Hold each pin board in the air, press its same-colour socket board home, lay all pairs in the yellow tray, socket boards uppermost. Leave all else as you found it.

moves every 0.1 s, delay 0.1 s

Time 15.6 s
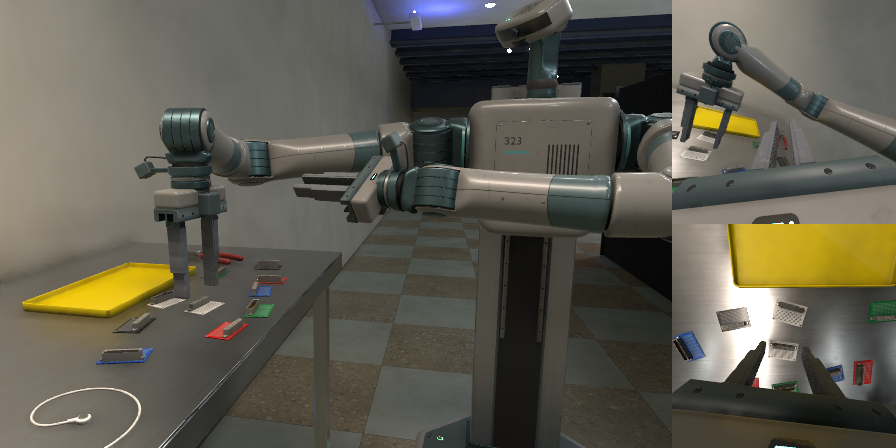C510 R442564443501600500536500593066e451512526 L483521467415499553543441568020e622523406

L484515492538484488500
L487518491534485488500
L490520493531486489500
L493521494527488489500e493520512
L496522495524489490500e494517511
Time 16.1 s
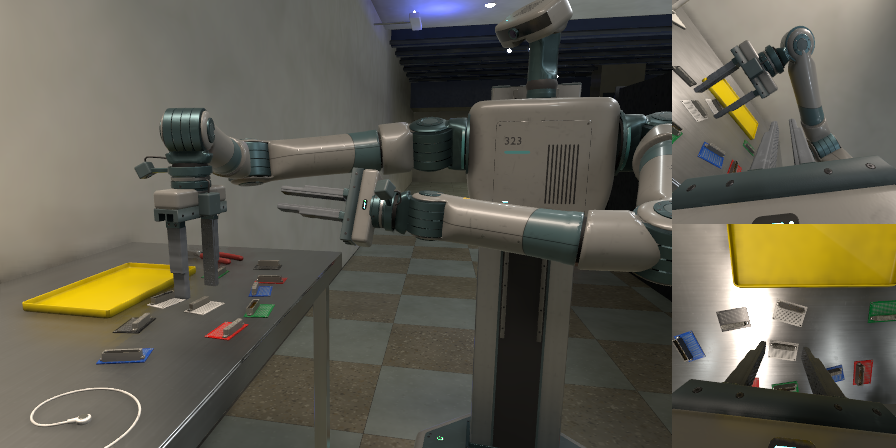C510 R442564443501600500536500593066e451512526 L475528464404493528516406531020e618537412

L497519496520491492500e495513509
L499516498516493494500
L500512499511495495500
L501508499507496496500
L501504500504498498500
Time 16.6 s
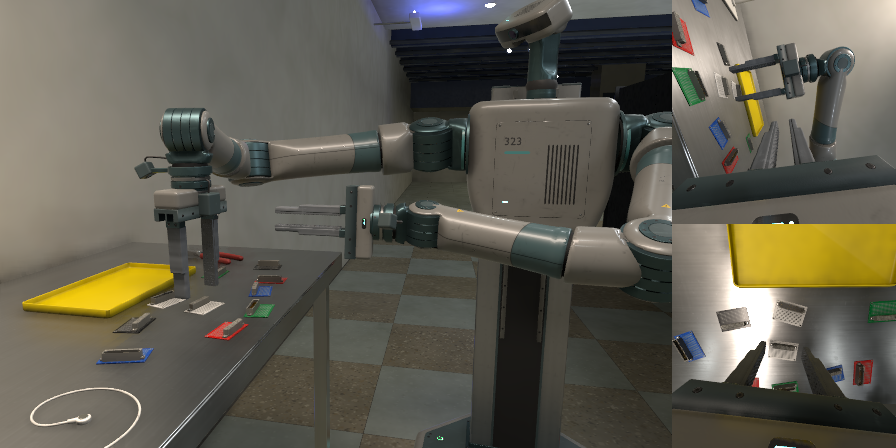C510 R442564443501600500536500593066e451512526 L473536462401499514502400503020e617544416

hold
hold
hold
R502501500500500501493
R502504500500500501488
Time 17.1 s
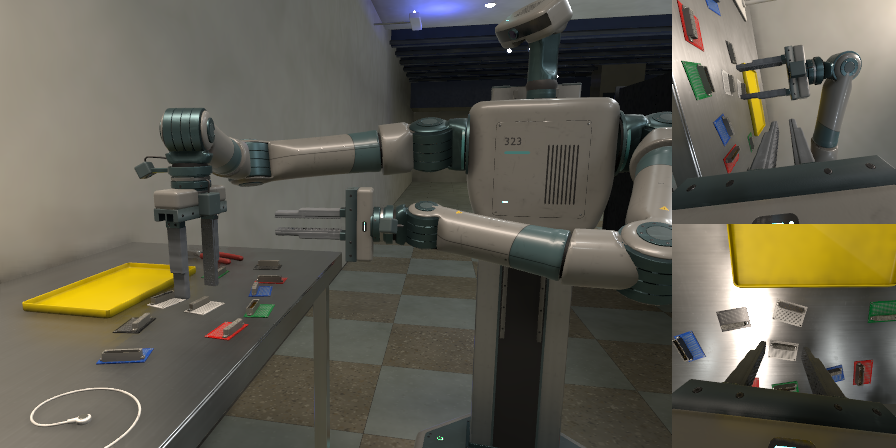C510 R442564443501600500536500593066e451512526 L473538462401500512500400500020e616544416

R502509500
R502511500
R502510500
R502507500
hold
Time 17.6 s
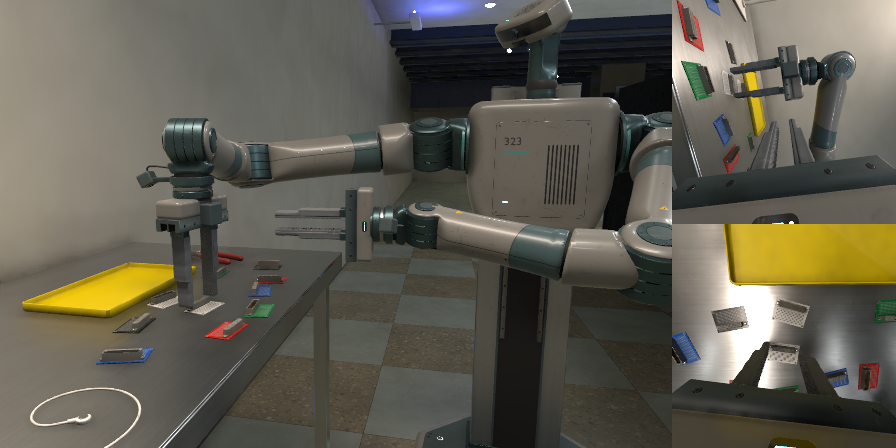C510 R442568442500600500536500593054e451513526 L473538462401500512500400500020e616544416

hold
R501499501
R501499501500500500480
hold
hold
hold
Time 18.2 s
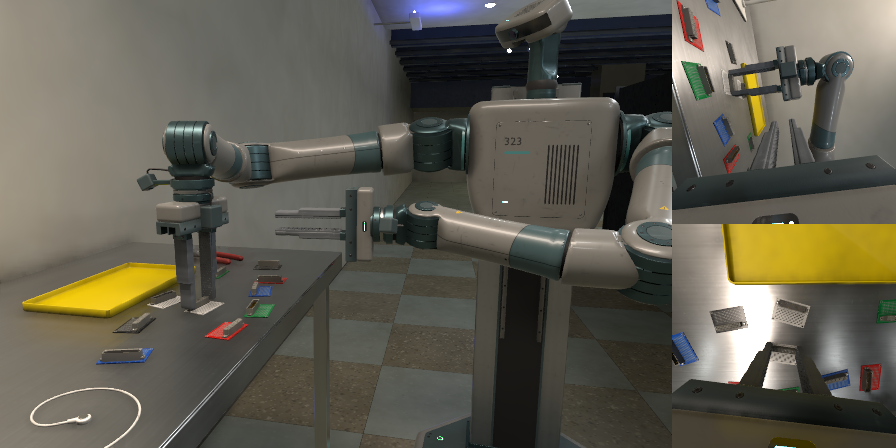C510 R442569442500600500536500593044e451514526 L473538462401500512500400500020e616544416

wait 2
R501494501
R502488501
R504477505500499500500
R508467510500497500500
R514458520500493500500
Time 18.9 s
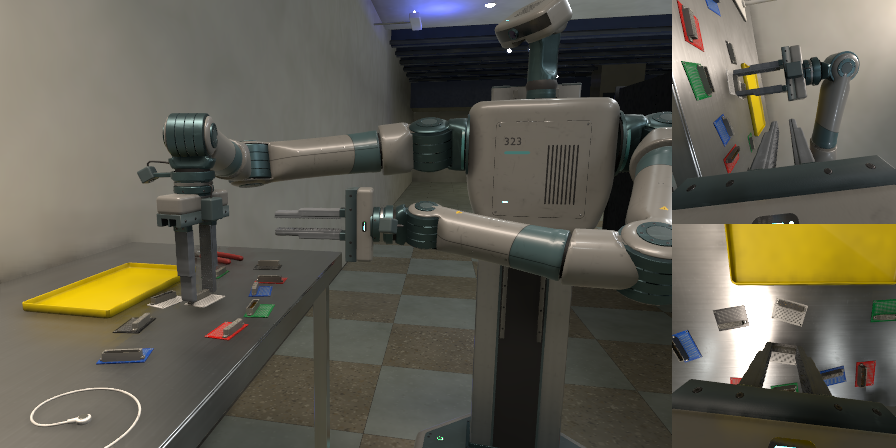C510 R442565443500600500536500593043e451513526 L473538462401500512500400500020e616544416

R521453530500490500500
R526449537500488500500
R529449541501487499500
R531454537501488499500
R533462531501489499500
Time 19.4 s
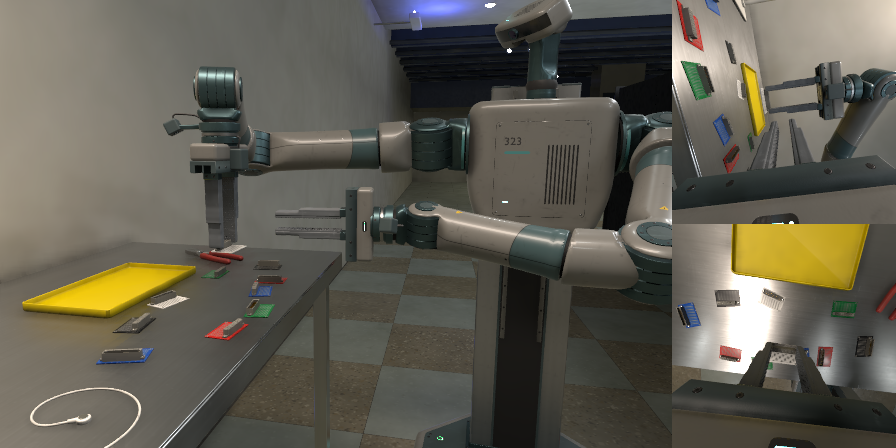C510 R452544457499600499520501598043e450506536 L473538462401500512500400500020e616544416

R535474519501493499500
R536485510501496499500
R534493502
R529497499
R521498499
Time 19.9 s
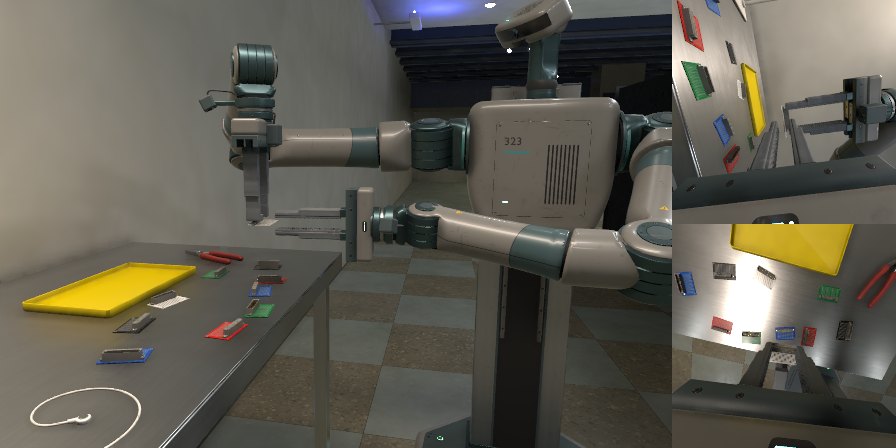C510 R466536463499600500512500599043e450504538 L473538462401500512500400500020e617544416

R514499500
R508499500
L501498501500500500480
hold
hold
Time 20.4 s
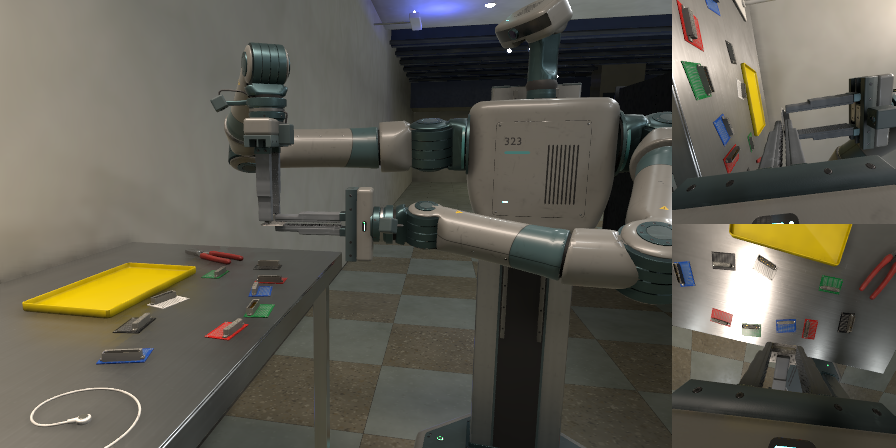C510 R470536462500600500512500599043e450504536 L473538462401500512500400500001e616544416

hold
hold
hold
R501499501500500500515
hold
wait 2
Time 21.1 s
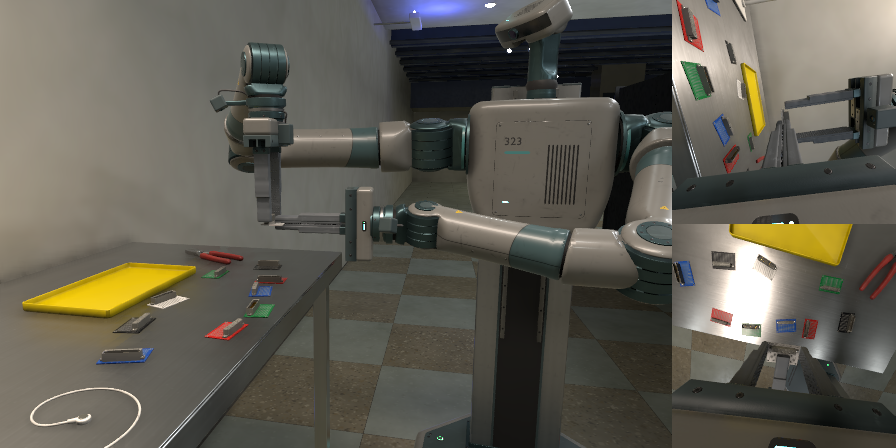C510 R470536462501600500512500599058e450504536 L473538462401500512500400500000e616544416

R498498501
R492498502
R482499502
R470500502500501501500
R459507497500504501504 L501499500495500501500
R452517490499509501500 L501499500488500502500
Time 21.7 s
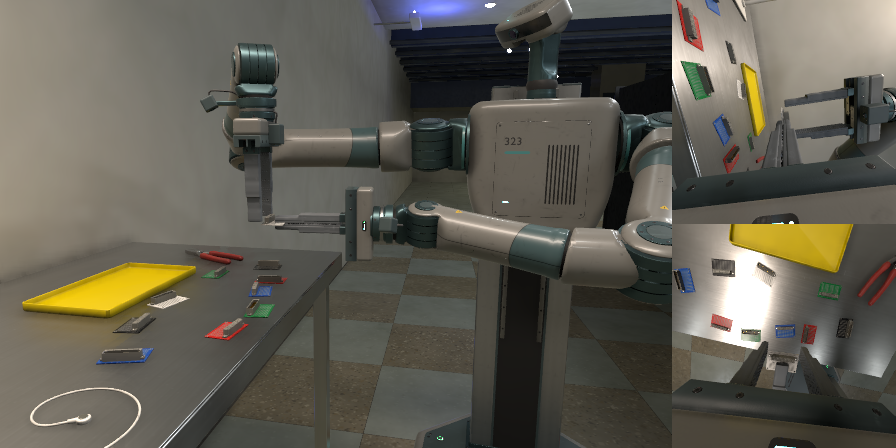C510 R465536463501600500512499599058e450504538 L473538462401500512500400500000e616544416

R449528482499514500504 L501499500474500503500
R447537476500517501500e499507487 L502499501458500505500
R447542473500518501504e500509480 L502499501445500507500
R449542472500518502500e501514475 L502499501437500508500
R458539477499516502500e501515478 L501498501433500508500
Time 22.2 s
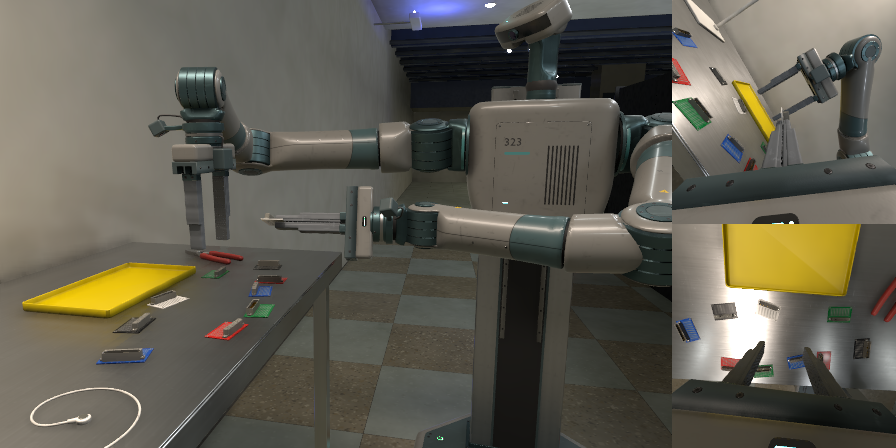C510 R442548455501600501531499595070e450506535 L473538462401500512505410543000e615535413

R470535483499512502500e501512482 L501499501432500508500
R482526490499507502500 L501499501432500508500
R492517495 L502498501432500508500
R498508498 L502498501433500508500e482448510
R501503500 L502498501433500508500e488470508
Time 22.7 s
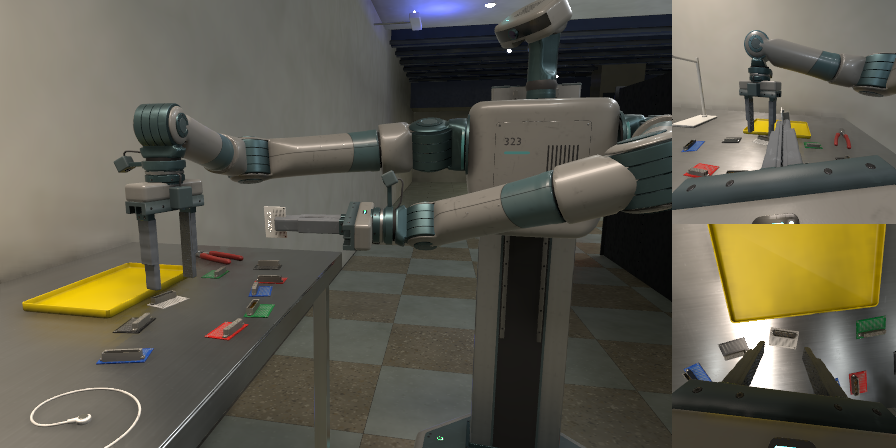C510 R429563448500600500546499589070e450511529 L473538462401500512512492599000e608509412

R501500500500501500500 L501499500433500508500e496490503
L501499500432499508500e499498501
R502499500 L501499500433499508500e500503500
L501499501435500507500e500503500
L501498501444500506500e500501500
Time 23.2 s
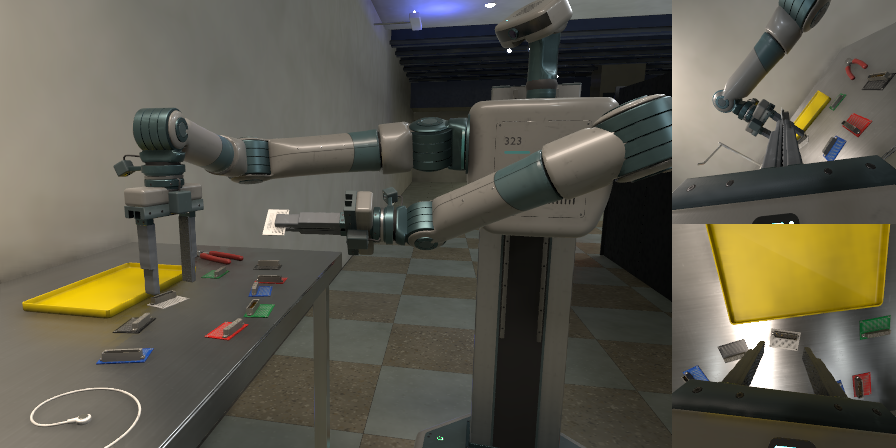C510 R429564447500600500547499588070e451511528 L473538462401500512507581558000e606501414

L501498501457500505500e499498501
L502499501472500504500
L501499501486500502500
hold
hold
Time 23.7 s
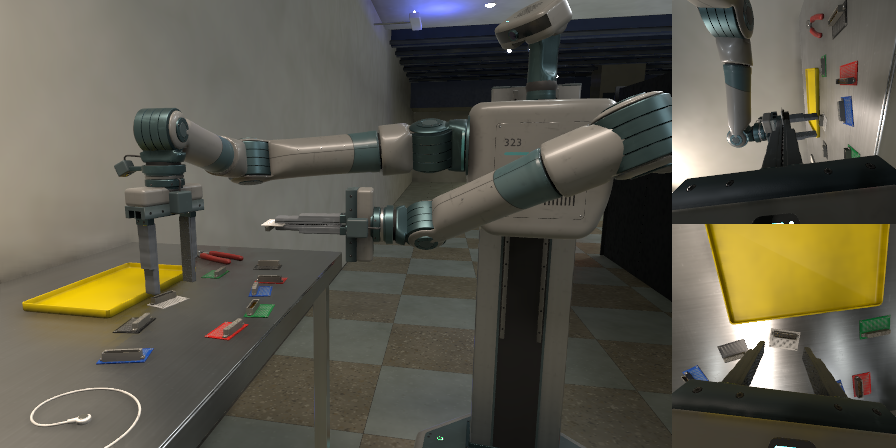C510 R429564448500600500547500588070e451511528 L473538462401500512500600501000e605499414

L502499501
hold
R501501501
R501505501
R501510501500500500497
R501515500
R501516500
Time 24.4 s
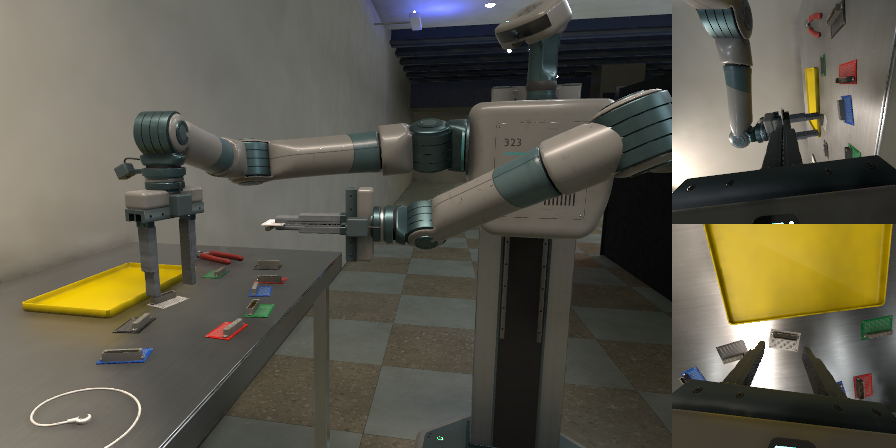C510 R429566448500600500547500588067e451512529 L473538462401500512500600500000e605499414

R501514500
R501510501
R502506501
R502503501
hold
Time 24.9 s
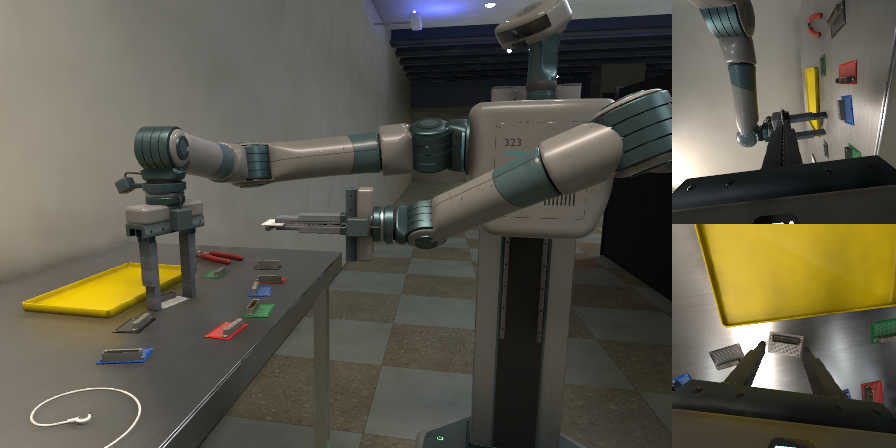C510 R429571447500600500547500588068e451513529 L473538462401500512500600500000e605499414

hold
R501503501500500500494
hold
hold
hold
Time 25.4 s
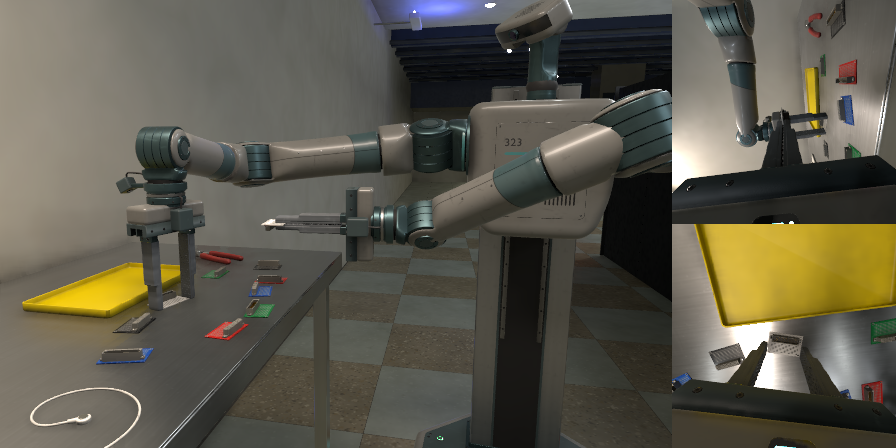C510 R429571448500600500547500588061e451513529 L474538462401500512500600500000e605499414

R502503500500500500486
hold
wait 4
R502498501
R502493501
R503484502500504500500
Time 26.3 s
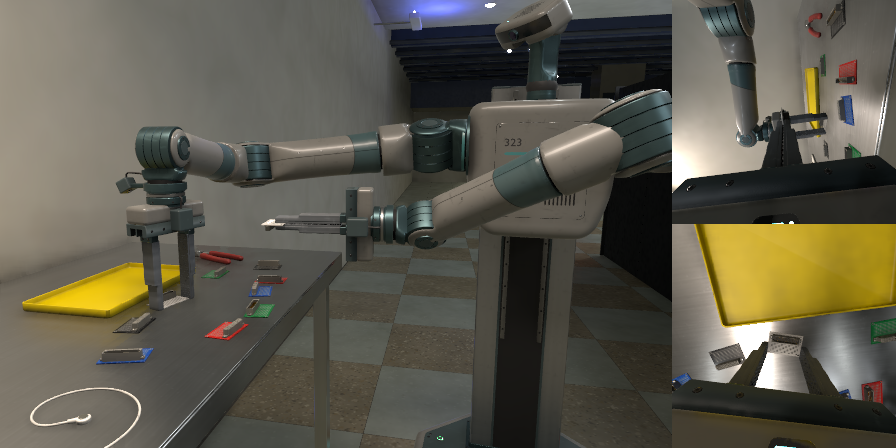C510 R429571447500600500547500588059e451513529 L473538462401500512500600500000e605499414

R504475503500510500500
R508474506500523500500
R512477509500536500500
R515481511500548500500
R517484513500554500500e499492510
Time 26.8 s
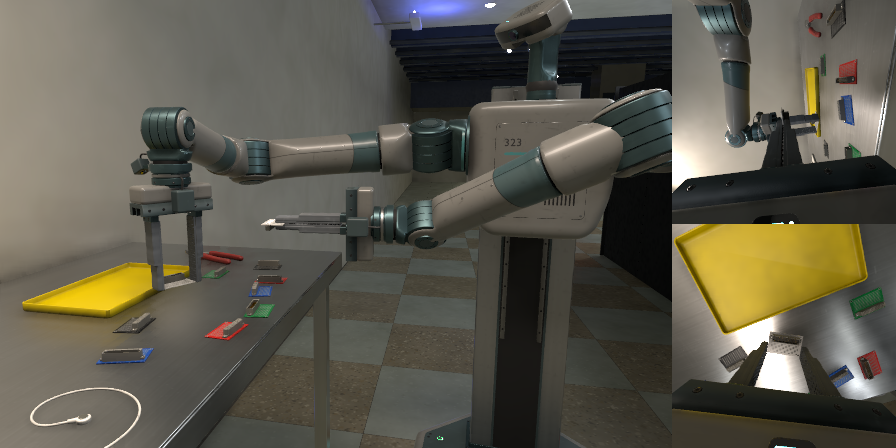C510 R431562449500600500572500569060e450511531 L473538462401500512500600500000e605499414

R519485513500557500500
R519485513500558500500
R519485513500558499500
R518485513500558499500
R518486514500558499500
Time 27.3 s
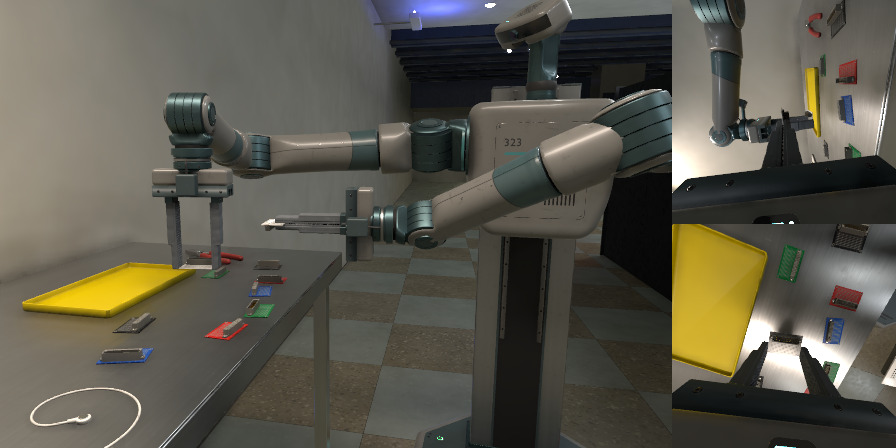C510 R439556455499600500600501490059e450508537 L473538462401500512500600500000e605499414

R518486513501558500500
R519486513500558499500
R519485513500558499500
R519485514500558500500
R519485513500557500500
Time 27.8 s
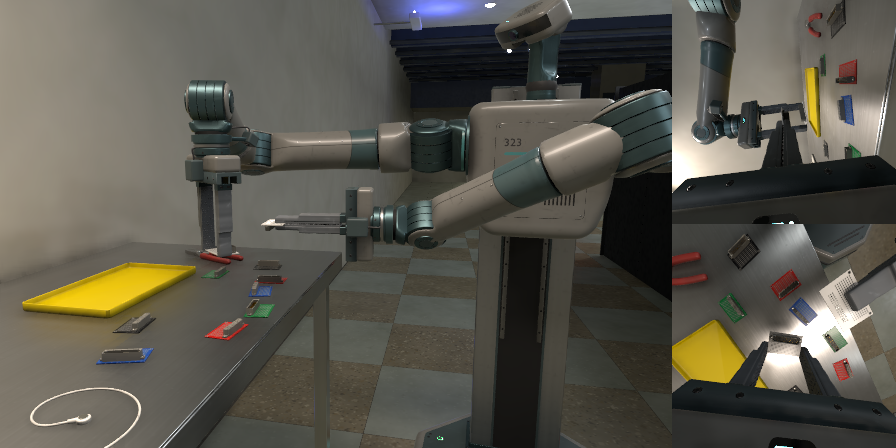C510 R446551460500600500556500417059e450506542 L473538462401500512500600500000e605499414

R521487512500552500500
R524488509500544499500e500494504
R529491505500530499500
R532493501500518499500
R530496499
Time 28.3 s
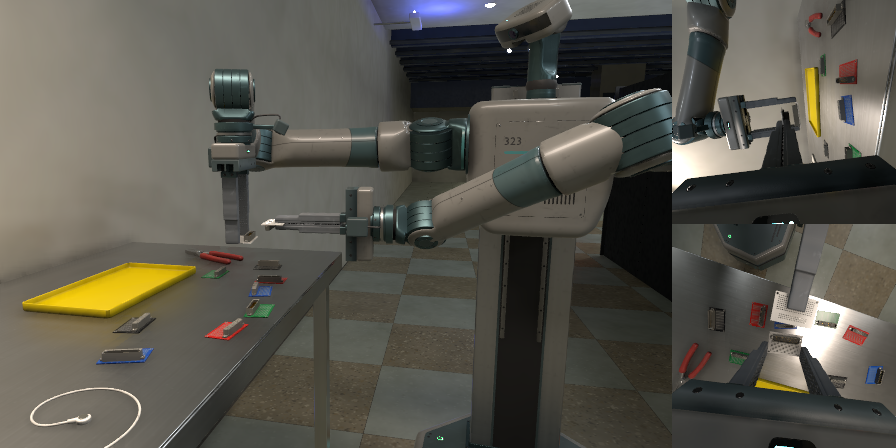C510 R456546464500600500492500400059e451504545 L473538462401500512500600500000e605499414

R525497498
R517498498
R511498499
hold
R503499501
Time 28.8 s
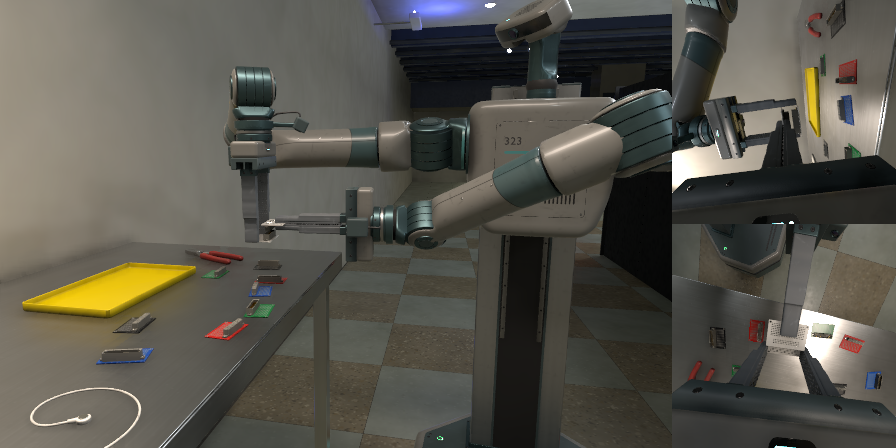C510 R465545463500600500488500401059e450505542 L473538462401500512500600500000e605499414

hold
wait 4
L501500501
L501501501499499500500
L501502501
L501502501
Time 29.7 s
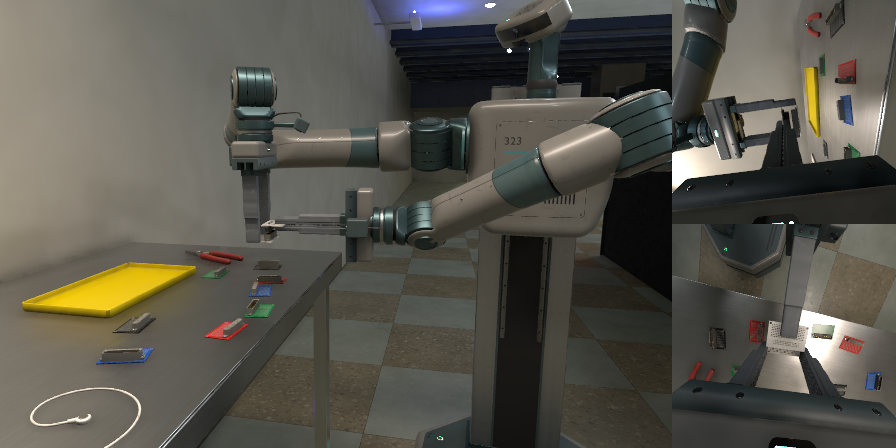C510 R465545463500600500488500401059e450505542 L473538462401500511500600500000e605499414

L501503501
L501503500
hold
hold
hold
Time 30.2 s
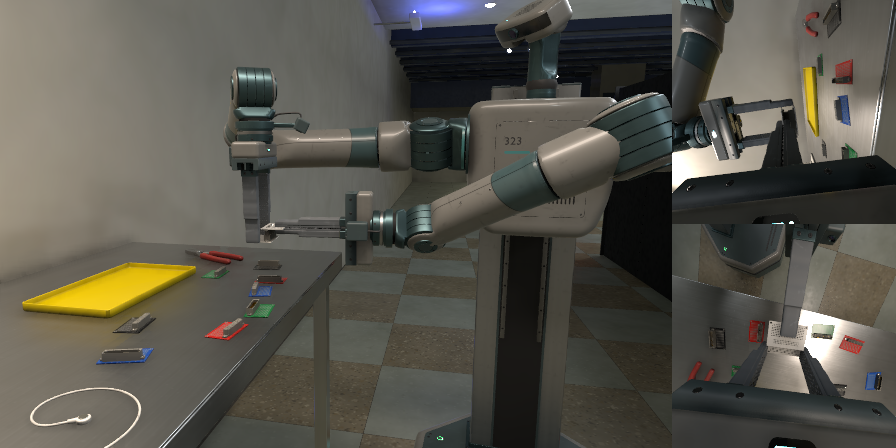C510 R465545463500600500488500401059e451505542 L473540462401500511500600500000e605500415

L503500501
L504500500
hold
L503500500
hold
L502501501
L501501501
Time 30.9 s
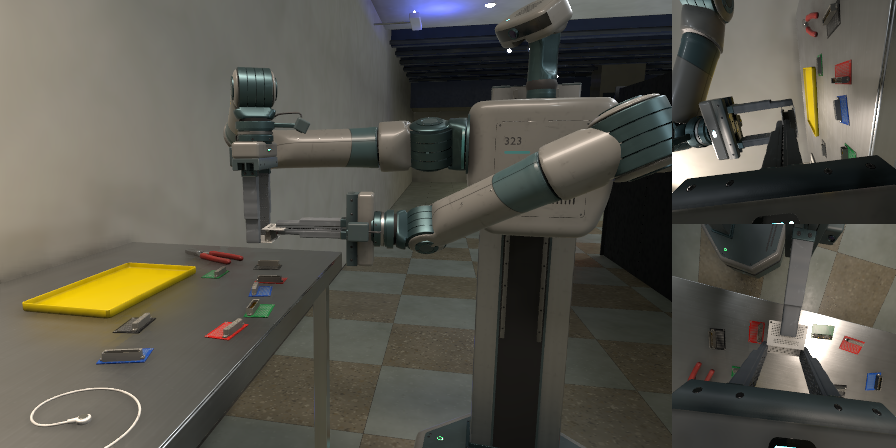C510 R465546463500600500488500401059e451505542 L474540462401500511500600500000e605501414

L500501501
hold
hold
L501499501
L502497500500500499519
hold
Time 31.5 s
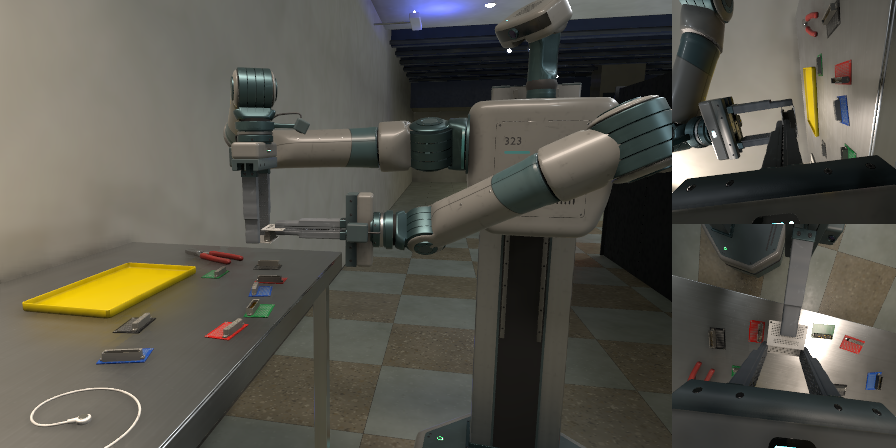C510 R465546463500600500488500401059e451505542 L473540462401500511500600500000e605501414

L502497501
hold
hold
hold
hold
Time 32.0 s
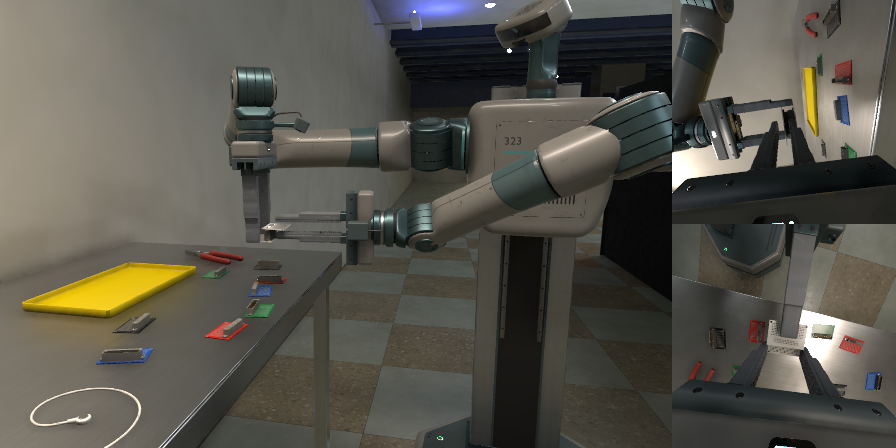C510 R465545463500600500488500401059e451505542 L473539462401501511501600500019e605500414

hold
L501498500500500501521
hold
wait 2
L501501501
L501505501
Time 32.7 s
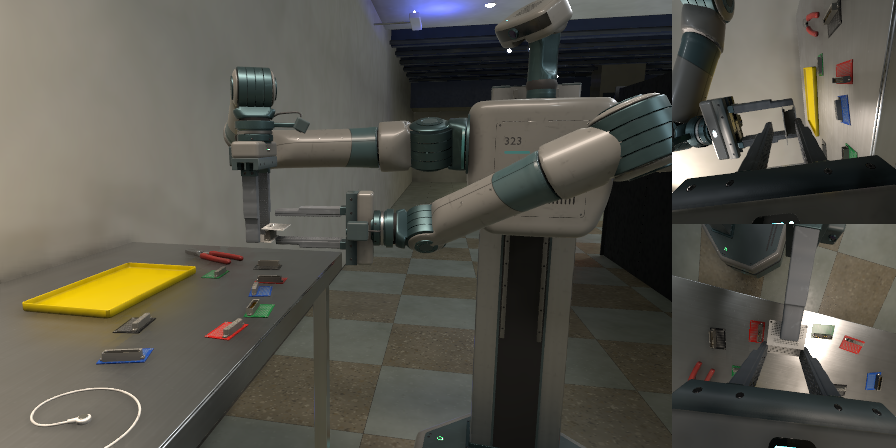C510 R465545463500600500488500401059e450505542 L473539462401500511500600500040e605500414

L498508502
L493506502
L490503503e493510506
L489501502e496512504
L492499501500500500493e497511503
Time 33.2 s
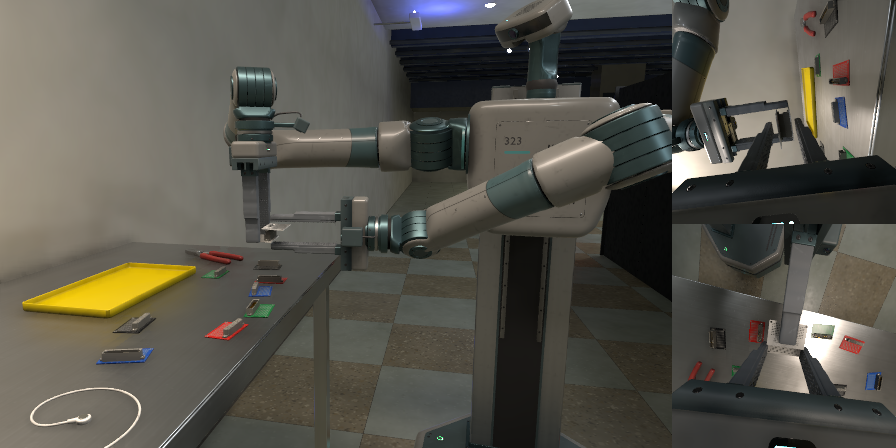C510 R465545463500600500488500401059e450505542 L471542462401500511500600500040e603503416

L495499501e498510502
L498499501500500500467
L500501501
hold
hold
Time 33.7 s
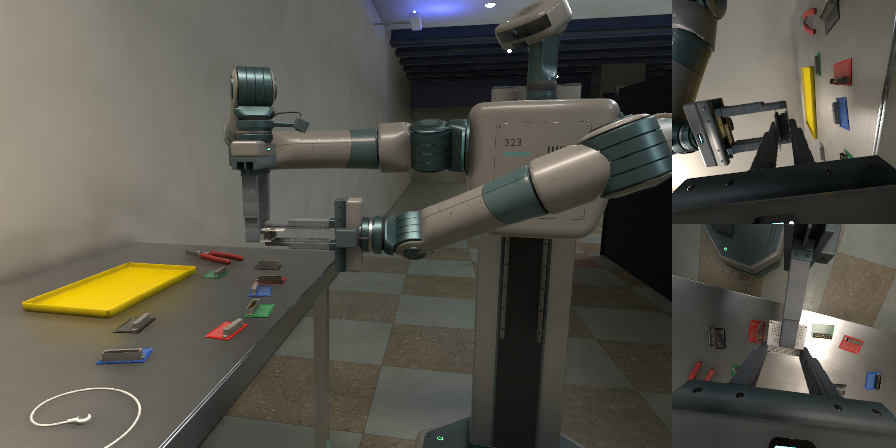C510 R465545463500600500488500401059e450505542 L468543462401500511500600500020e603507416

hold
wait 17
R502499501501500500510
R502499501501500500504
L501499501
hold
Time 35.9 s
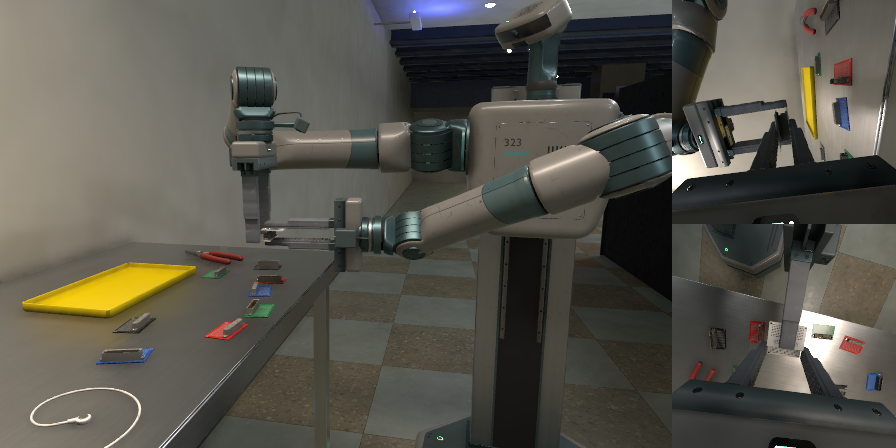C510 R465545463500600501488501401063e450505542 L468543462401500511500600500020e603507416

hold
R501500501
R500502501
hold
R500501502
hold
R501499501499500501484
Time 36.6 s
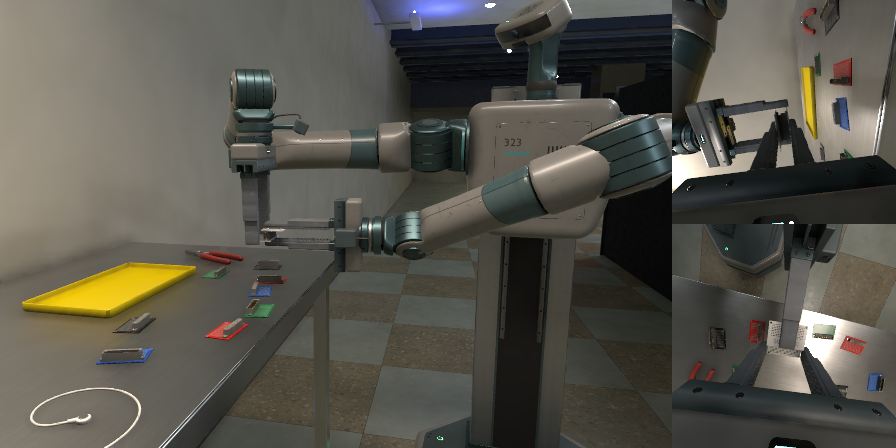C510 R465546464500600501488501401063e450505542 L468543462401500511500600500020e603507416

hold
hold
R501498501500500500500
L501500500
L501503500
L501506500
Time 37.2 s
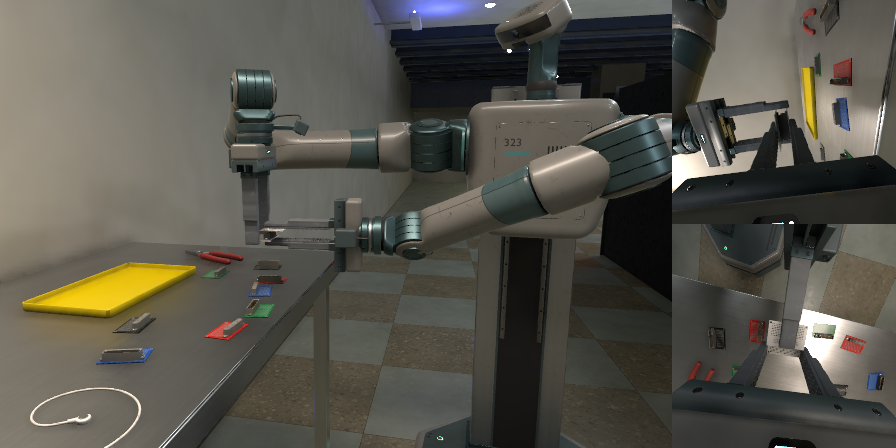C510 R464546464500600500488500401059e451505542 L468543463401500511500600500020e603507416

R502498501 L502508500
L502507500
L502506500
L501504500
L501498500
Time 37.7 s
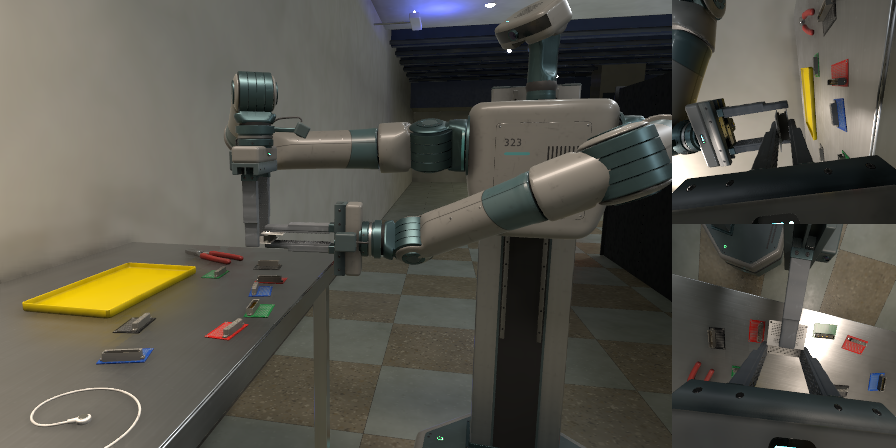C510 R464547464499600501488501401059e451505543 L468544463401499511499600500017e603509416

L501494500
hold
hold
hold
hold
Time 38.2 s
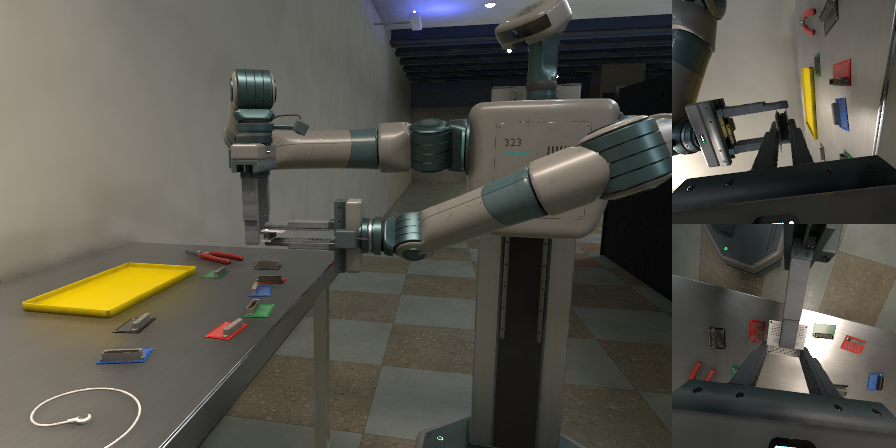C510 R464546464500600501488501401059e451505542 L468543463401500511500600500017e603507416

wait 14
L501498500500500500512
hold
hold
hold
L503499502
L508499501
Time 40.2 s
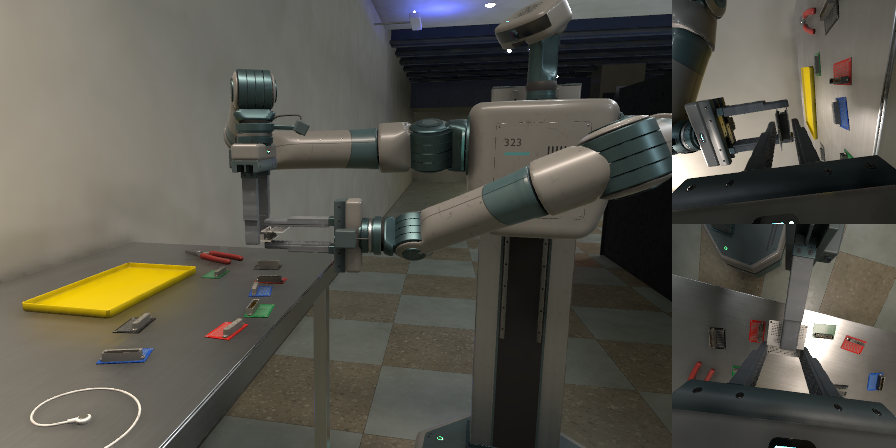C510 R464546464500600500488500401059e451505543 L468543462401500511500600500029e603507416

L513499500
L515498499
L514496498
L510494500
L505493501
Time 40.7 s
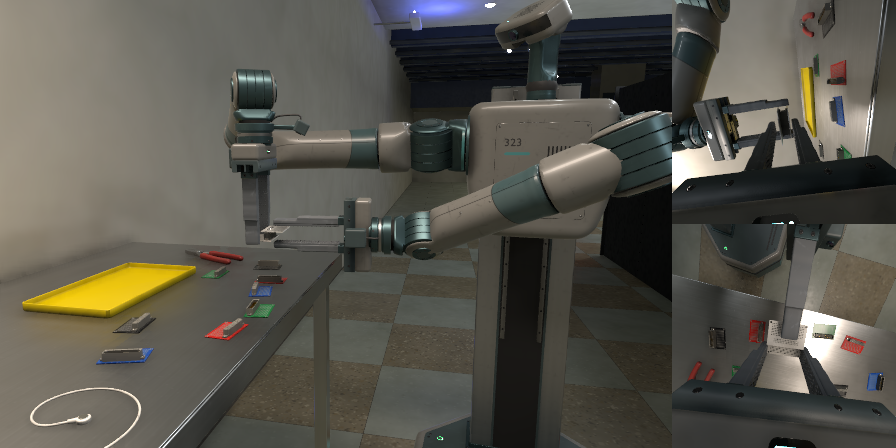C510 R465546464500600500488500401059e451505543 L473542462401500511500600500029e605506414

hold
hold
L502498500
L502498500500500500493
hold
hold
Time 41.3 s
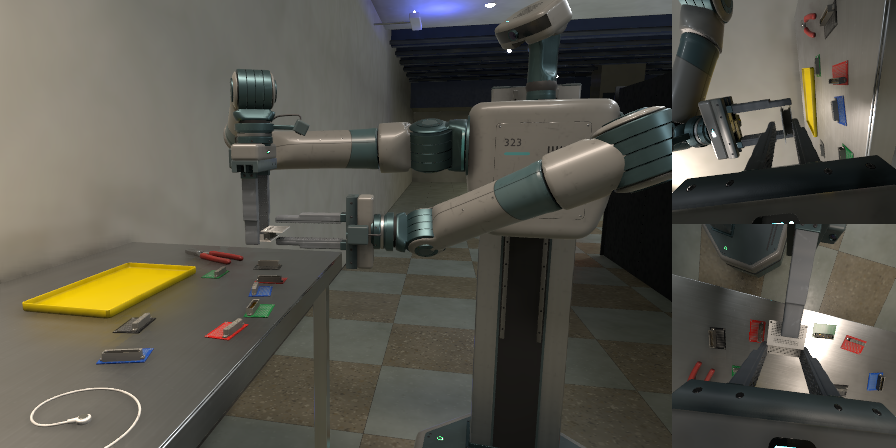C510 R464546464500600500488500401059e451505543 L474541462401500511500600500023e606504413

L501498501
L501498501500500500477
hold
hold
hold
hold
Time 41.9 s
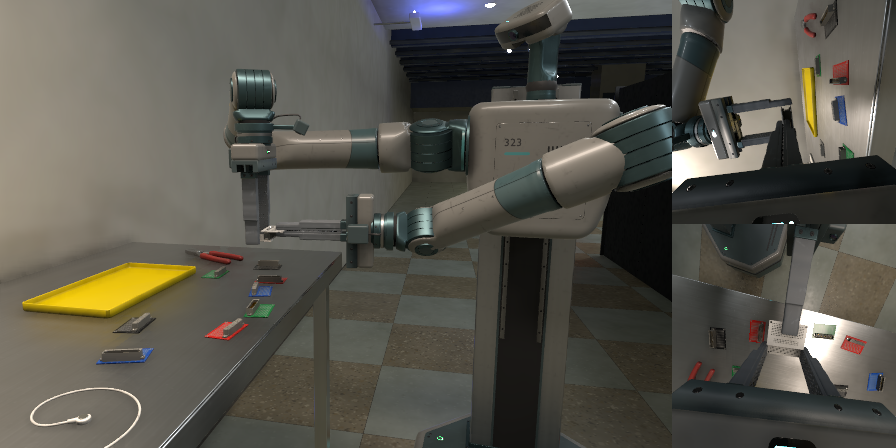C510 R464546464500600501488501401059e451505543 L474541462401500511500600500000e606504413

L501497501
L501495501
hold
hold
hold
hold
